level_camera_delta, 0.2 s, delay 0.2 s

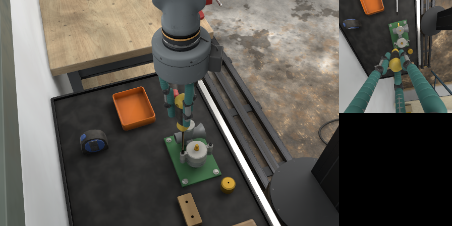R 16 570 455, 2 100 0, 66 -2 75, 31. Base. Camera 1775, -2 78 62, 100 2 0

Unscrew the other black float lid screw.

R500500500500496500470
